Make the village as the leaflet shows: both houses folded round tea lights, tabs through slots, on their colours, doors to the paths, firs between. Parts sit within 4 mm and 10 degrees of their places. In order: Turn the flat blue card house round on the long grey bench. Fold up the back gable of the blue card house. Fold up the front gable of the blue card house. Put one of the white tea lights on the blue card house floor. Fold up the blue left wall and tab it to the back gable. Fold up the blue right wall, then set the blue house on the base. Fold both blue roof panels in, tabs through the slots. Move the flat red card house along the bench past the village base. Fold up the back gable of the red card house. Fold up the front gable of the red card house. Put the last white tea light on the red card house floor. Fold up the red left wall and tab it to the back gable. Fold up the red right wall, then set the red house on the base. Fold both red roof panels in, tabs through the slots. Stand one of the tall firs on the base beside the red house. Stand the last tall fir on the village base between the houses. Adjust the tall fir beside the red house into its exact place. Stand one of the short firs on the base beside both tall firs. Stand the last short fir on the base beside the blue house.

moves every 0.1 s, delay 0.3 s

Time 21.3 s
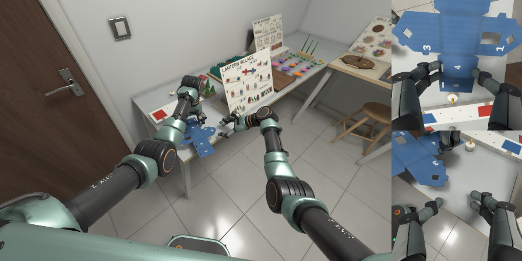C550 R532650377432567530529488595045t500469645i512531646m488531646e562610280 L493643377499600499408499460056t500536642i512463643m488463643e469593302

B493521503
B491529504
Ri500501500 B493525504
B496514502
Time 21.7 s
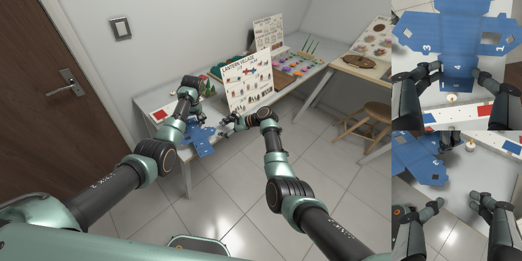C550 R531650377432567530529488595049t500467646i512532646m488532647e560610280 L492643377499600499408498460056t500536642i512463643m488463643e466593302

hold
hold
hold
hold
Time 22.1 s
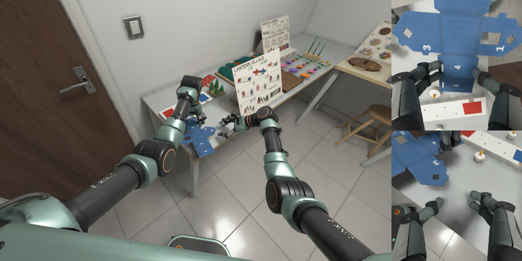C550 R533649378433568530529487595049t500466646i512533646m488533647e565610281 L494643378500600499408500460056t500536642i512463643m488463643e471593303

hold
hold
hold
hold
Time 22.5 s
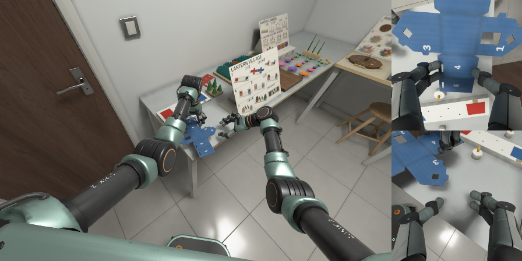C550 R532650377432567530529487595049t500466646i512533646m488533647e562610280 L493642377499600499408499460056t500536642i512463643m488463643e469593302

hold
R498500499 L499500498
R491508501 L499506498
R484516504 L500513498501500499500
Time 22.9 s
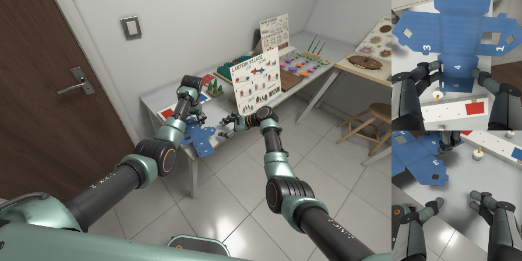C550 R532650377432567530529487595049t500466646i512533646m488533647e562610280 L493643377499600499408499460056t500536642i512463643m488463643e469593302

R481514506 L500518498
R483507506 L499519498
R489501503 L499519498
L499520498
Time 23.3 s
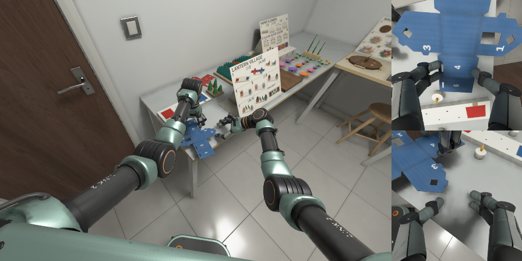C550 R526655379432567530529488595049t500466646i512533646m488533647e559608282 L494648377500600500408500460056t500536642i512463643m488463643e468595301

L500516499
R500498499500501501500 L500511499
R496492500500502507500 L499505499
R492487500500503513500t500499500
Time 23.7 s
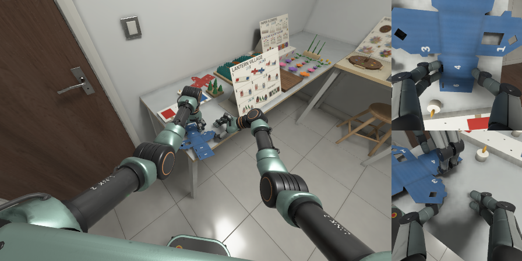C550 R524655380432567530529487595049t500466646i512533646m488533647e558607283 L494656377500600500408500460056t500536642i512463643m488463643e468596301

R489487498499504517500 L499501498
R487490495497506518500
R485493489496509517500
R484495484496511515500
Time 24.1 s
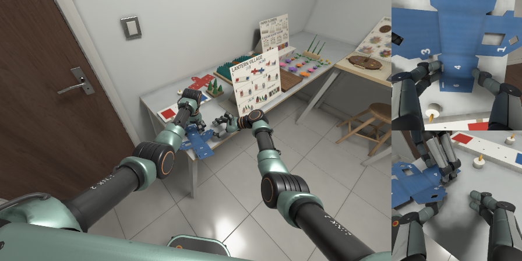C550 R521651381424556532535493594050t500466646i512533646m488533647e559608283 L494657377500600500408500460056t500536642i512463643m488463643e467595302

R485498481496512511500
R487499481496511507500
R489500480497512505500
R491500481498511503500
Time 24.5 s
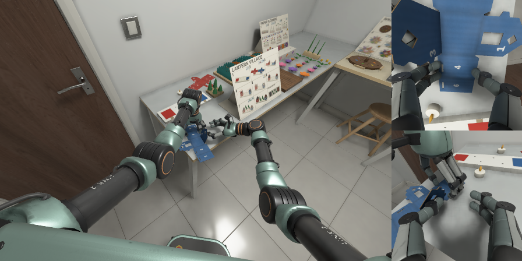C550 R515649376419542541548507587050t500466646i512533646m488533647e556617272 L494657377500600500408500460056t500537642i512463643m488463643e468595302

R495500488499507502500
hold
hold
hold
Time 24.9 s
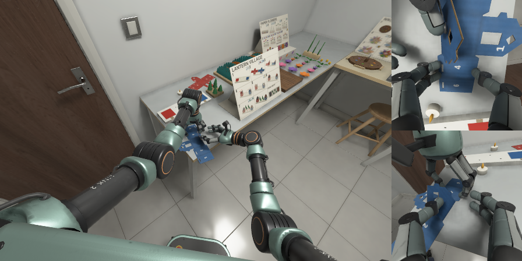C550 R512649369424539551560513579050t500466646i512533646m488533647e550624260 L494657378500600500408500460056t500537642i512463643m488463643e468595302

hold
hold
hold
R500500500
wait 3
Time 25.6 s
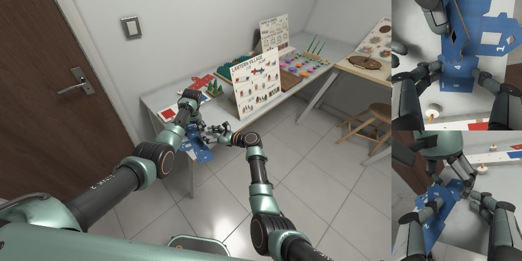C550 R512650369424539551560513579050t500466646i512533646m488533647e550624260 L494657377500600500408500460056t500537642i512463643m488463643e468595302

R513496502502498496500
R526493503504495493500 L499500499
R536489497506495490500 L499496499500499500500
R537488488506495488500 L499492499500496500500
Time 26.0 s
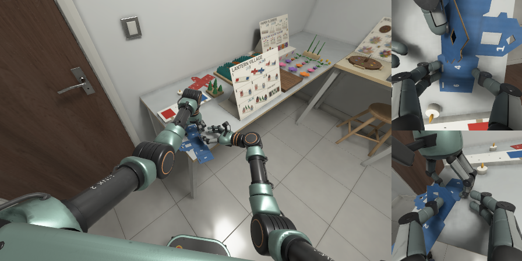C550 R514649370424540551559511580050t500466646i512533646m488533647e552624260 L494657377500600500408500460056t500537641i512463643m488463643e468595302

R527488487505495487500 L500490498500490500500
R515489491503495488500 L500491498500485500500
R507492498502495491500 L499494499500481500500
R504494504501494494500 L498496500500480500500
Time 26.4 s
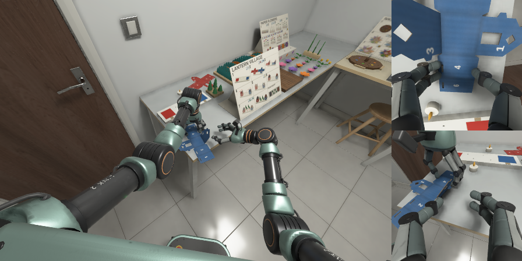C550 R527645367427548549554495584050t500466646i512533646m488533647e560624259 L493655377500600500411500454056t500537642i512463643m488463643e468596301

R503496507501494495500 L499497500500480500500
R501496507502495496500 L499497499500481500500
R498496505503495496500 L499496498500480500500
R496496504503496496500 L499497498500480500500
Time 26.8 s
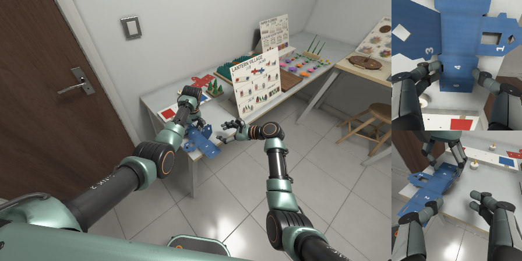C550 R530643368429555544546488588050t500466646i512533646m488533647e562622263 L494654377500600500427500431056t500537642i512463643m488463643e468595302

R496496502504496497500 L499497499500480500500
R496497500504497497500 L499498499500480500500
R497498497504497497500 L499498499500480500500
R498497495503497497500 L499498499500480500500
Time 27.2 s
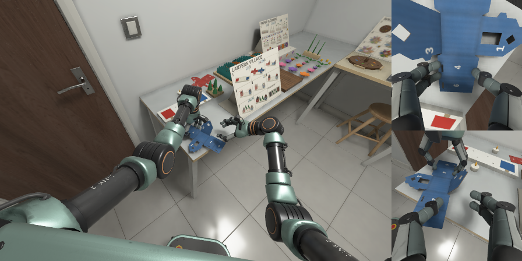C550 R529642370429556542539482590050t500466646i512533646m488533647e561620267 L493653377500600500450500413056t500537642i512463643m488463643e468595302

R501497495503496497500 L499497499501481500500
R503497495504496498500 L499498499501480500500
R505498497504496498500 L500498498500480500500
R506499498503496498500 L499498498500480500500
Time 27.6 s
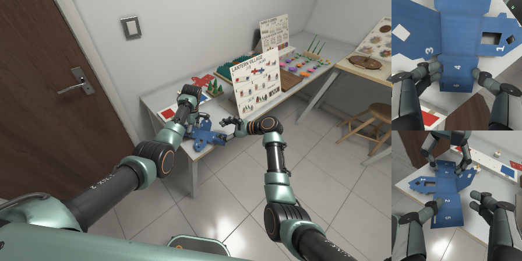C550 R529641369430558542534476591050t500466646i512533646m488533647e560621266 L493652378500600500477500403056t500537642i512463643m488463643e468595302

R504500500503495499500 L499497499500481500500
R501503500503495500500 L499497499500480500500
R499506500503495500500 L499495499500481500500
R497509500503495500500 L499495498500481500500
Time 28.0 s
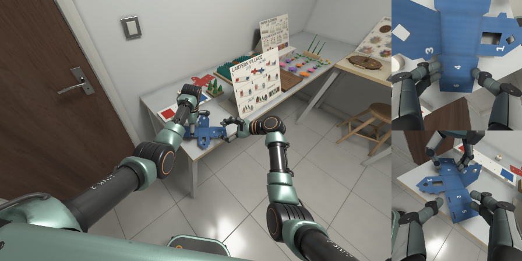C550 R531641368428557540527470591050t500466646i512533646m488533647e563620266 L493652377500600500506500400056t500537642i512463643m488463643e468595302

R495512501504496501500 L499494498500481500500
R493516501504497501500 L499493498500481500500
R487520501503499500500 L499494499500483500500
R481520502503500500500 L499496499500487500500
